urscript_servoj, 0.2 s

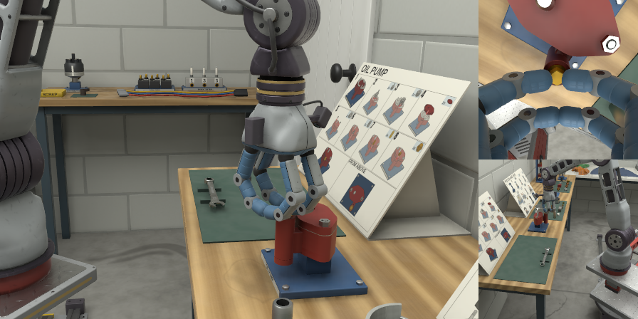R joints 86 16 104 0 60 26, 353 -503 102, 1 -1 -100, -38 -92 0, 7, tips 19 -12 131, 18 11 131, -18 6 129, -18 -6 129. Torso joints 231. Camera -215 -723 343, 87 42 -26, 44 -90 2
servoj([1.5073, 0.2793, 1.8096, 0.0055, 1.0453, 0.4549])
rq_move(241)
set_thumb([0.019, -0.012, 0.131])
set_index([0.018, 0.011, 0.131])
set_middle([-0.018, 0.006, 0.129])
set_ring([-0.018, -0.006, 0.129])
set_torso([0.231])

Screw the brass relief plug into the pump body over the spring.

servoj([1.4914, 0.2644, 1.8339, 0.0005, 1.0345, 0.9792])
rq_move(255)
set_thumb([0.019, -0.006, 0.128])
set_index([0.018, 0.000, 0.126])
set_middle([-0.018, -0.001, 0.125])
set_ring([-0.018, 0.001, 0.126])
